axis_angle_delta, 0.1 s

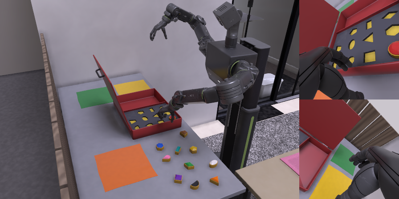R 353 -380 438, 0 0 -100, 100 0 0, 81, tips 13 -10 103, 18 89 104, 3 89 105, -11 90 102, -24 88 86. L 458 99 122, -1 0 -100, -64 77 0, 53, tips 12 -7 104, 20 -72 105, 5 -72 105, -8 -35 54, -18 -32 48. Base. Camera 860 1223 951, -22 -83 -51, -96 27 -2

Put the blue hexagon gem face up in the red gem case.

right position: 0.0 0.0 0.0; rotation: -0.95 0.25 -0.20 0.1
left position: 4.0 5.2 -1.7; rotation: -0.01 -0.13 -0.99 5.1; gripper: 5.3; thumb: 0.0 0.0 0.0; index: 0.0 0.0 0.0; middle: 0.0 0.0 0.0; ring: 0.0 0.1 0.1; little: 0.0 0.0 0.1
base: 0.0 0.0 0.0
